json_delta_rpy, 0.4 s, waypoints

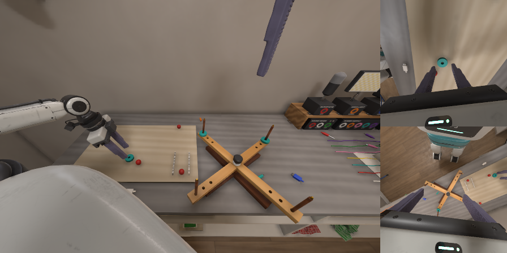R 372 7 474, 0 0 -100, 0 100 0, 128. L 267 507 71, 21 -16 -97, 62 78 0, 52. Base. Head 36 40. Camera 139 49 528, 62 44 -64, 58 -81 0

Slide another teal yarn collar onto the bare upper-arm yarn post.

{"right": {"position": {"x": 0.1, "y": 0.0, "z": 0.0}}, "left": {"position": {"x": 2.7, "y": -6.8, "z": -45.2}, "rotation": {"roll": -0.2, "pitch": 0.6, "yaw": 0.0}}, "base": {"forward": 0.1, "left": 0.0, "turn_left": 0.0}}
